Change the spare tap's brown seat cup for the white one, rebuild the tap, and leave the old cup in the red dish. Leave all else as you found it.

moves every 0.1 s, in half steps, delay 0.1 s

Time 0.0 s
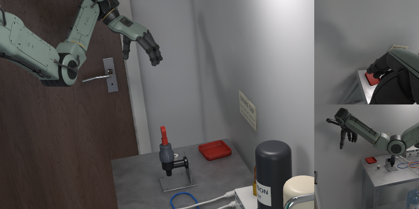C523 R470629670508599515587500451115t519487648i527625649m505626650r484626645e412610599

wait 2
Ri501500500m501500500r500488501
Ri502500500m502500500r500451492
Ri503500500m502500500r502431465
Rm502500500r503443438
Rr504475446
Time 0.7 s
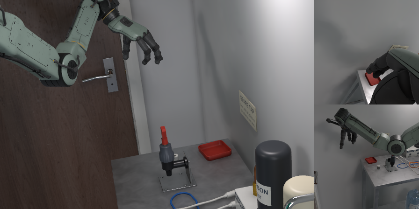C523 R470629670508599515587500451115t519487648i529625649m507626650r483574634e412610599

Rr501495472
Rr500500492
hold
R500494500
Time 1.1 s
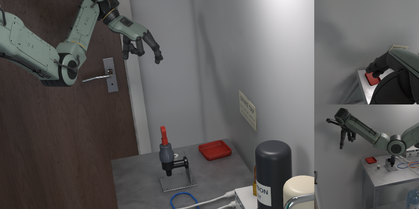C523 R470629670508599515587500451115t519487647i530625649m508626650r487548580e412610599

R500480500e500482500
R500464500e500464500
R500454500e500456500
R499458497e500458500
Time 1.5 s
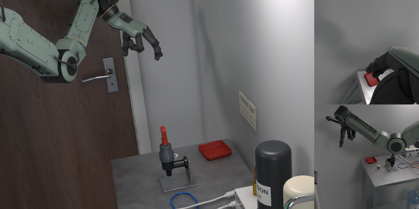C523 R470625671508599515587500451115t519487647i530625649m508626650r487549580e412606600

R499468497e499464497
R500486500
hold
hold
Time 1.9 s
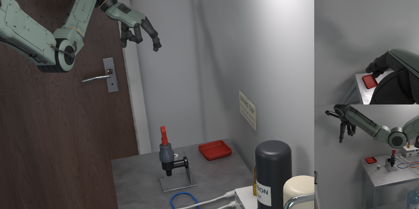C523 R470618670508599515587500451115t519487647i530625649m508626650r487549580e412598599

hold
hold
R504502486504502498500t500501501i500496501m500499500
R512508470505504496500t500505501i500493501m500495500
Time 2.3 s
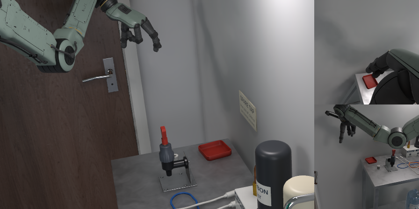C523 R470618670508599514587500451115t519487647i530625649m508626650r487549580e412599600

R521518450509508494500t500508501i500490500m500492500
R529524433515512491500t500510501i500490500m500490500
R535530416517514487500t500510501i500490500m500490500
R537532405518516485500i500490500m500489500
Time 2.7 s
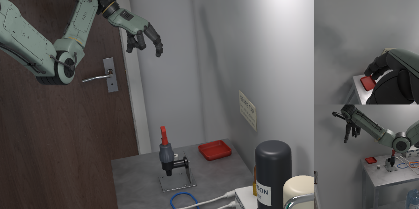C523 R474622661514597521584500446102t519494648i530613650m508617650r487549580e412608590

R529532398516516486500t500504499i500496500m500489500
R520532398512516488500t500503498i500496500m500495500
R511530397508516491500t500506499i500497500m500495500
R503528396504514493500t500501500i501500500m500499500
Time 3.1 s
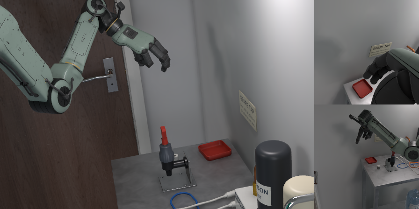C523 R481628639526591531577499436083t520503649i530605650m508605650r487549580e409621571

R496526395503514495500t500510500i500494500m500492499r500500498
R492524394500512496500t500501500i500499500m500499500r500499500
R486522396498512496500t500503500r500500501
R481522397497512498500r500500501
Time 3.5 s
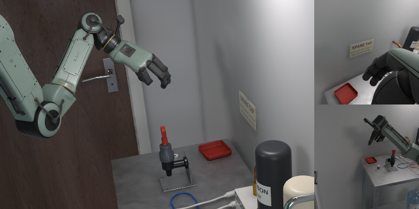C523 R481634616533589531570498429070t520510649i531600650m508599649r487548579e403629553

R480522399496512500500
R480520399496510500500
R478520398494510499500
R478520398494510499500
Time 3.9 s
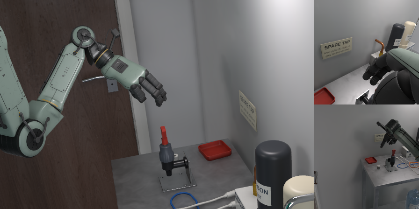C523 R477638593537589527564496424073t520510649i531602650m508602650r487548580e394633536

R481516409496510500500
R483514424496508500500
R488512446496506500500
R493508465497504501500
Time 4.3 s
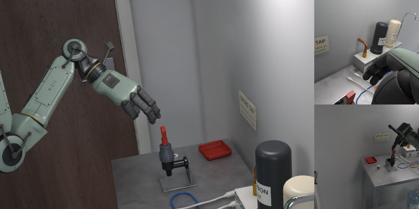C523 R473642573539590521559494420073t520510649i531602650m508602650r487548580e384634521

R498504485
hold
R500500500
hold
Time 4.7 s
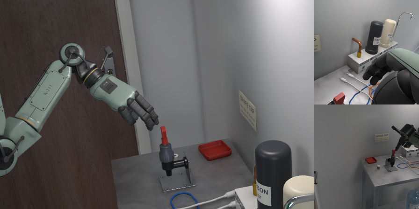C523 R472643568539590520558493419073t520510649i531602650m508602650r487548580e382633518

R500500500t500501500i500499500m500498500
R506508506498500503500t500504500i500495500m500495500
R514516511495500509500t500508500i500492500m500492500
R526530516491500515500t500510500i500490500m500490500
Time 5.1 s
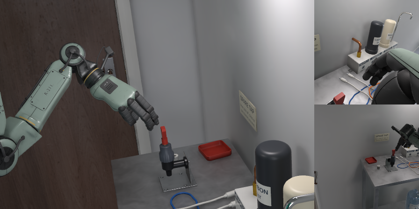C523 R473644568538590519558493419070t520511649i531600650m508600650r487548580e382633519

R533540523489500522500t500510500i500495500m500495500
R538548526487500525500t500503500i500495500m500495500
R540550527487498525500t500503500
R535550524487498525500t500502499
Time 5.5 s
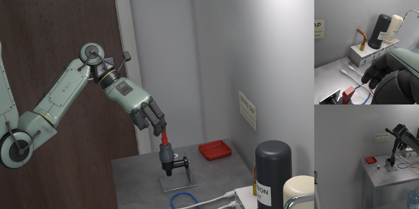C523 R479652573524596512559495419050t520522649i531591650m508591650r487548580e391634529

R529550518487498525500t501513498i500493499m500494499r500500497
R520546513488498523500t500501500i500499500m500499500r500500499
R514542508491500518500i500501500m500501500r500500501
R506534506495500511500
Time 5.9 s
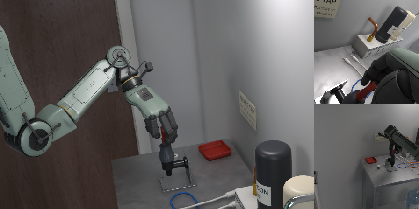C523 R484664576505600502561498420037t520529648i531585650m508586649r487548578e401632539

R502526501r500500501
R500514500
R498504499
hold
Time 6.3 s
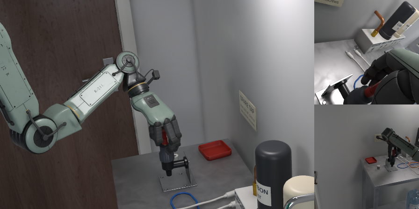C523 R485670577500600500561500420045t520524649i531588650m508588650r487548580e403632541

Rt500502500i500498500m500498500
Rt500506500i500495500m500495500
hold
Rt500505500i500495500m500495500
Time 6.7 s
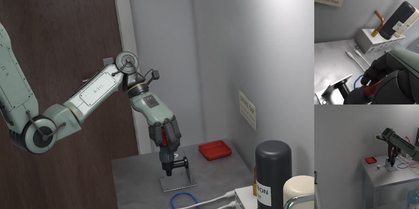C523 R485670577500600500561500421041t520526649i531586650m508586650r487548580e403632540

Rt500504500i500495500m500495500
Rt500504500i500495500m501500500
Rt500505500i500501500m500501500
Rt500505500i500501500
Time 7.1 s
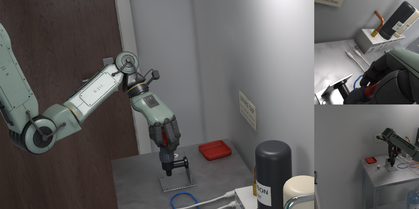C523 R485670577500600500561500420030t520532649i531581650m508583650r487548580e403632540

Rt500505499i499495499m500496499r500500499
Rt501515495i499487497m500489497r500500497
Rt502525491i498482495m499484495r500500496
Rm499486495r500500496
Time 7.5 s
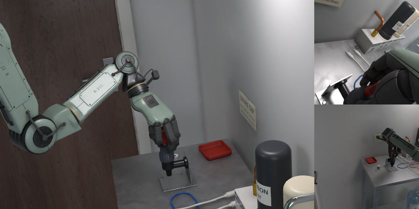C523 R485670577500600500561500420027t520535649i531581650m508582650r487548579e403632540

Rt502526491r500500497
Rt502523492i498486496m500489496r500500497
Rt502524492m500488496r500500497
Rt502527490i498484495m500486494r500501497
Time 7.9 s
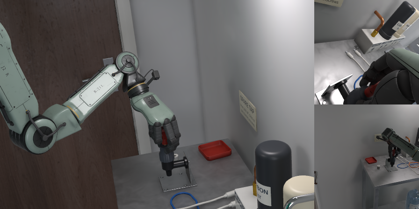C523 R485670577500600500561500420026t520536648i531580650m508581650r487548574e403632540

Rr500501497
R499500502500498500500t501521493i498487496m500490496r500501497
R500498500500488500500t501520494i498488497r500501497
R498498499500478500500t501523492i497487496m500488496
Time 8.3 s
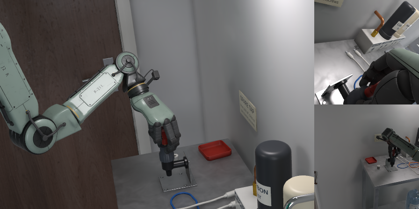C523 R485670577500600500561500421026t520536648i532580650m508581649r487550570e403632540

R498498499500470500500t501526491i497485496m499487495r500502498
R498498499500462500500t500527490i497484495
R498498499501454498500
R500498500501448498500t497527490
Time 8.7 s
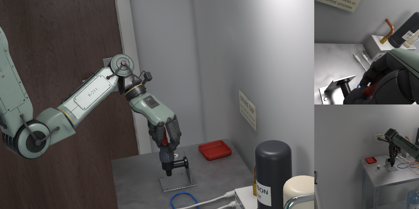C523 R485670577500600499577500436025t524536648i530580650m507580649r487552567e398633536

R500498500500438500500
R500498500500430500500t494526490i499482495m501490496
R500498500501430498500
R500498500501434498500t493524492i499485496m501491497
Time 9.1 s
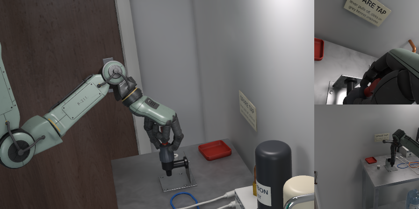C523 R485670576500600499597500476025t524536648i530580650m507579649r487552567e390634527

R499498497501438498500t498527490i498486495m501488495
R500498496500442500500m500487495
R501498494500444500500i497487496
R501498494500442500500t502527490
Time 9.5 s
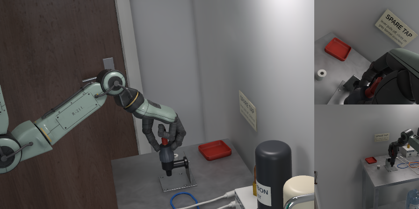C523 R485670577501600500597500523025t518535648i532578649m508581650r487552567e384634524

R503498495500442500500
R503498495502442501500
R505498496502440501500
R505500496499438502500
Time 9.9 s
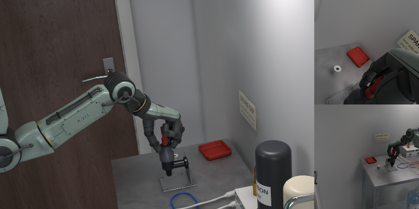C523 R485670576501600500578499563025t519535648i531578650m508581649r487552567e385634525

R505498496499434502500
R507498497499428502500
R507498497499424502500
R508498498499420502500
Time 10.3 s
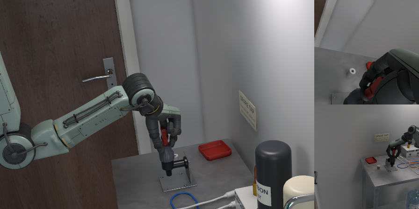C523 R485670576501600500538499592025t519535648i531578650m508581649r487552567e396633528

R507498500499420502500
R507498500499426502500
R507498500499440502500
R506498501499466502500
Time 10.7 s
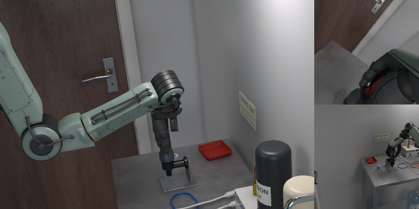C523 R485670575501600501481499598025t520535648i531579650m508581649r487552567e413630531

R506498501499488502500
hold
hold
R502500501500500500500
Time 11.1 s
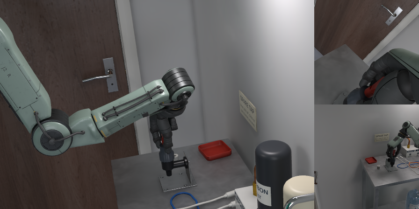C523 R485670575500600501466499594025t520536648i531579650m508581649r487552567e418629532

hold
hold
hold
R503500502t500522493i498488496m500489496
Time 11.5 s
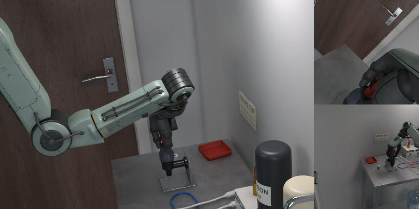C523 R485670575501600502466499594025t520536648i531579650m508581649r487552567e418629532

R505498503496502502500t500508498i499495499m500496499
Rt500499500i500501500m500501500
R504498500499502502500
R504500500i500501500m500501500
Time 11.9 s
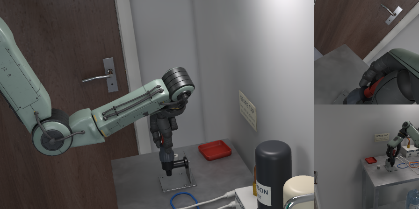C523 R485670576500600501466500594028t521534648i531580650m508581650r487552567e418629532

R502500501500506500500t499500500m500501500
R500500500499528502500t499498500i499501500m500503500
R498500499499554502500t499494500i499504500m500504500r500499503
R496500500500572500500t499494500i499504499r500498506
